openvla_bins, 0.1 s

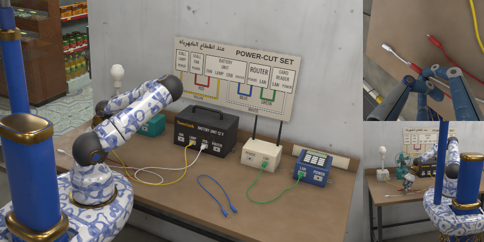R -399 133 1659, -39 71 59, 76 61 -23, 14, tips 0 28 102, 8 1 135, -8 1 135. Base. Camera 894, 4 -90 -43

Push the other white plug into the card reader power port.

124 135 119 129 117 123 1 128 128 128 128 128 128 128 128 128 128 128 128
